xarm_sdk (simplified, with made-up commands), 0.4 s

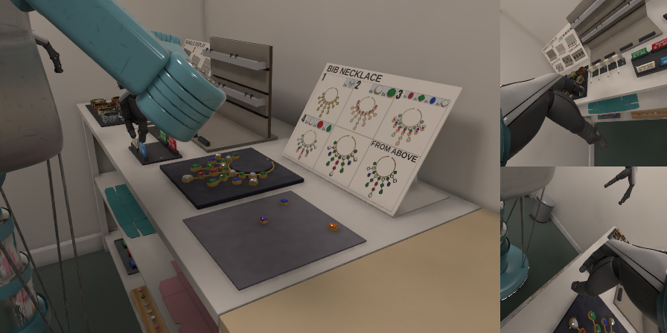R 303 -155 141, 0 0 -100, 28 96 0, 14, tips 15 27 124, 16 67 125, 6 44 74. L 372 283 238, 0 0 -100, -100 0 0, 96, tips 15 12 123, 21 -106 124, 4 -106 125. Base. Camera -297 -807 418, 80 47 -39, 51 -86 0
right.set_servo_cartesian([302.6, -154.9, 140.7, 179.9, -0.1, 163.6])
right.set_gripper_position(121)
right.move_thumb(14.8, 26.6, 124.5)
right.move_index(15.5, 66.6, 125.5)
right.move_middle(6.2, 43.9, 73.8)
left.set_servo_cartesian([372.0, 283.2, 238.3, -180.0, 0.0, -90.0])
left.set_gripper_position(850)
left.move_thumb(15.2, 12.0, 123.1)
left.move_index(21.2, -105.7, 124.2)
left.move_middle(4.1, -106.2, 125.3)
base.move(0.0, 0.0, 0.0)

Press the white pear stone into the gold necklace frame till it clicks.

finish()
